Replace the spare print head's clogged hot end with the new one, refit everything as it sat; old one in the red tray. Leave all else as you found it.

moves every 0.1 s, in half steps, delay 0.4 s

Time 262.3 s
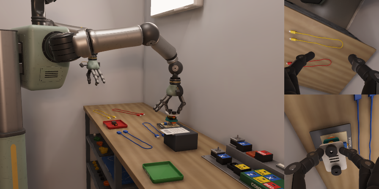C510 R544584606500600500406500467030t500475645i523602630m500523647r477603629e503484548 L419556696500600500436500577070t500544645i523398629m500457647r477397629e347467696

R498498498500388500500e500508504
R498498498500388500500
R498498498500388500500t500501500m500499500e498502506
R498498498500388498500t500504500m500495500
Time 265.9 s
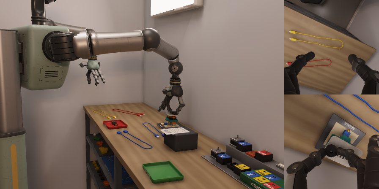C510 R544584606500600500418500557019t500480644i523583643m500517646r477587641e504490547 L419556696500600500436500577070t500544645i523398629m500457647r477397629e347467696

Rt500502499i500501499m500497499
Rt500499500i500499500m500501500
R498496498i500499501
R498486496t500499500
R496474498
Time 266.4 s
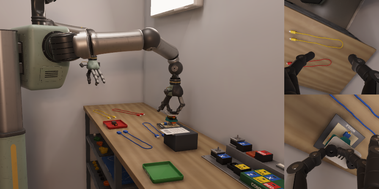C510 R544584606500600500418500557020t500480644i523585643m500517646r477587641e504490547 L419556696500600500436500577070t500544645i523398629m500457647r477397629e347467696

R496452498t500497500i500502499m500503500r500503498e494468504
R496436496t500494500i500507495m500507500r500506496e490452503
R496428496t500490500i500509494m500510500r500508494e490454505
R492434495t500488500i500512491m500512500r500511492e488456505
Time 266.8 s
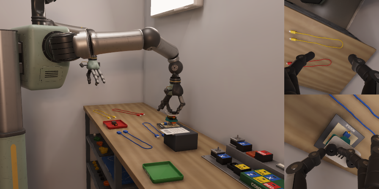C510 R544581606500600500418500557022t500479644i523584643m500519646r477587641e504488547 L419556696500600500436500577070t500544645i523398629m500457647r477397629e347467696

R482442497500502500500t500487500m500512500r500508494e488456497
R470456494500506500500t500487500i500507495m500512500r500507494e491462489
R455470491500508500500t500487500m500512500r500504496e493466479
R441482488500508500500t500487500i500504497m500512500
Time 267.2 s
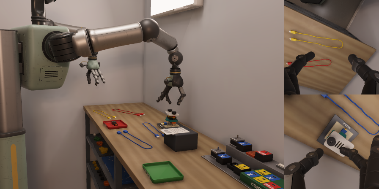C510 R543567606500600500418500557040t500470644i523591639m500528646r477595636e503478545 L419556696500600500436500577070t500544645i523398629m500457647r477397629e347467696

R423490485500510500500t500487500i500505495m500512500r500504496
R409490484500512502500t500489500i500505496m500511500r500504496e496478466
R399490483500514502500m500507500e494474470
R393490483500516500500e496482474
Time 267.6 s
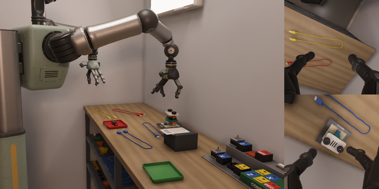C510 R534560605501600500421500561068t500456645i523598634m500542647r477598633e501470539 L419556696500600500436500577070t500544645i523398629m500457647r477397629e347467696

R389490484500516500500i500503497e493480479
R395490485500516502500r500504496e491478491
R409492486500514502500i500503497e492482495
R425492487500510502500
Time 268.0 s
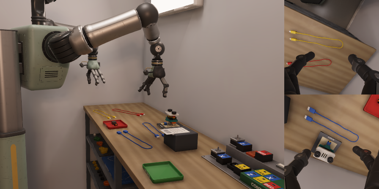C510 R513559602501600501428500569088t500446645i523600631m500552647r477598633e501466531 L419556696500600500436500577070t500544645i523398629m500457647r477397629e347467696

R447494490500508502500r500506494
R466496492
R484498495500502502500
R494498498r500504496
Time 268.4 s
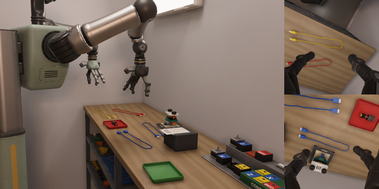C510 R493557599501600501435500576089t500446645i523600631m500553647r477598633e499462529 L419556696500600500436500577070t500544645i523398629m500457647r477397629e347467696

hold
hold
hold
hold
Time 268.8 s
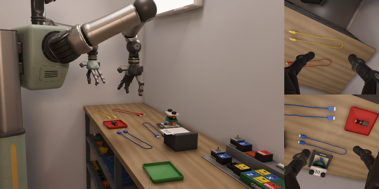C510 R489556598500600500437500577089t500445645i523600631m500553647r477599632e499462528 L419556696500600500436500577070t500544645i523398629m500457647r477397629e347467696

Rr500504496
hold
hold
hold
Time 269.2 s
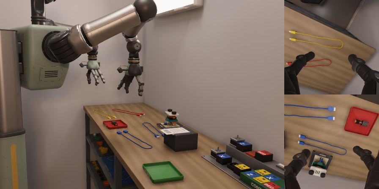C510 R489556599500600500437500577089t500445645i523600631m500553647r477598633e499462528 L419556696500600500436500577070t500544645i523398629m500457647r477397629e347467696

Rr500504496
hold
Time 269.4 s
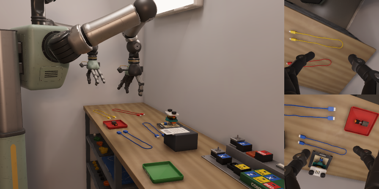C510 R489556599500600500437500577089t500445645i523600631m500553647r477598633e499462528 L419556696500600500436500577070t500544645i523398629m500457647r477397629e347467696

hold
hold
Rr500504496
Rr500506494
hold
hold
Rr500504496
hold
hold
hold
hold
Rr500504496
hold
hold
hold
Rr500504496
hold
hold
hold
Rr500504496
hold
Rr500506494
hold
hold
Rr500504496
hold
hold
hold
hold
Rr500504496
hold
hold
hold
Rr500504496
hold
hold
hold
Rr500504496
hold
hold
hold
Rr500504496
hold
hold
hold
Rr500504496
hold
hold
hold
Rr500504497
hold
hold
Rr500504496
hold
Rr500504497
Rr500503498
Rr500503497
hold
Rr500502498
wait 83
done
